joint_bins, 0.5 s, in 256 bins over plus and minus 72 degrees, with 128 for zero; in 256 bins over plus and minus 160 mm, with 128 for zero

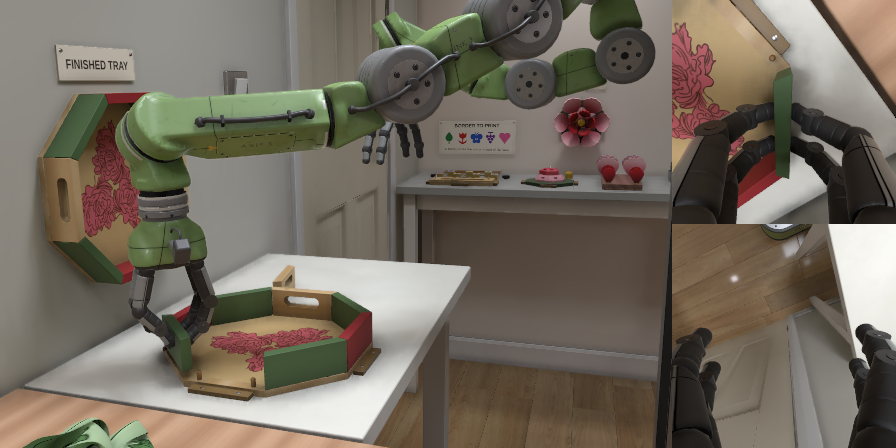R joints 4 -21 84 55 109 160 36, 474 -222 203, 0 0 -100, 34 94 0, 126, tips 18 -74 147, 18 74 147, -18 74 147, -18 -74 147. L joints 34 45 6 37 146 108 -23, 558 514 52, -1 -2 -100, 71 70 -2, 7, tips 18 10 145, 18 -13 146, -18 -12 146, -18 11 146. Torso joints 763. Base. Camera 77 1211 351, 34 -92 -20, -94 -35 -2

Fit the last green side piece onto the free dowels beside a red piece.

128 129 127 127 128 128 128 255 128 128 128 128 128 128 128 128 128 128 128 128 128 135 120 121 134 116 134 0 128 128 128 128 128 128 128 128 128 128 128 128 128 128 128 128
